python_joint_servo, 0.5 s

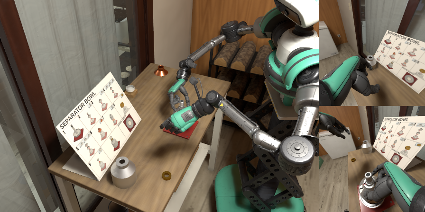R joints 57 48 -76 94 103 -34 9, 465 -31 927, -33 58 -74, 87 49 -1, 36, tips 15 11 125, 15 82 125, 6 44 74, -10 41 63, -22 39 59. L joints 45 65 -54 126 24 -68 120, 519 205 1035, 45 -45 -77, -71 -71 0, 34, tips 15 -13 124, 15 -80 125, 6 -44 74, -10 -40 66, -22 -39 60. Torso joints 337. Base. Camera 493 1097 1846, 5 -78 -63, -100 -6 -2
right.servo_j([0.992, 0.833, -1.331, 1.649, 1.790, -0.592, 0.159])
right.gripper.move(0.036)
right.move_thumb(0.015, 0.011, 0.125)
right.move_index(0.015, 0.082, 0.125)
right.move_middle(0.006, 0.044, 0.074)
right.move_ring(-0.010, 0.041, 0.063)
right.move_little(-0.022, 0.039, 0.059)
left.servo_j([0.791, 1.135, -0.949, 2.194, 0.418, -1.194, 2.102])
left.gripper.move(0.034)
left.move_thumb(0.015, -0.013, 0.124)
left.move_index(0.015, -0.080, 0.125)
left.move_middle(0.006, -0.044, 0.074)
left.move_ring(-0.010, -0.040, 0.066)
left.move_little(-0.022, -0.039, 0.060)
torso.move(0.337)
base.move(0.000, 0.000, 0.000)

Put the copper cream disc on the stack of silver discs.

right.servo_j([0.995, 1.014, -1.245, 1.709, 1.835, -0.611, 0.208])
right.gripper.move(0.037)
right.move_thumb(0.016, 0.012, 0.124)
right.move_ring(-0.010, 0.040, 0.066)
right.move_little(-0.021, 0.040, 0.059)
left.move_thumb(0.015, -0.014, 0.124)
left.move_ring(-0.010, -0.040, 0.065)
left.move_little(-0.021, -0.039, 0.060)
